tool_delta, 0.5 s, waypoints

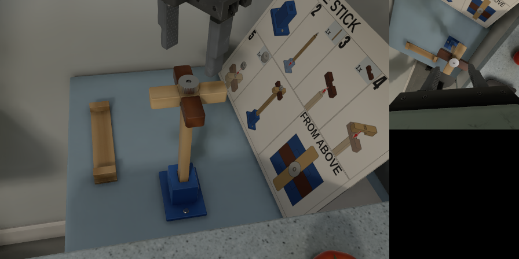R 11 261 357, 0 100 0, 73 0 -69, 60. Camera 574, 4 75 67, 100 -6 0

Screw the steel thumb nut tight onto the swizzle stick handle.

R500500477500500500500
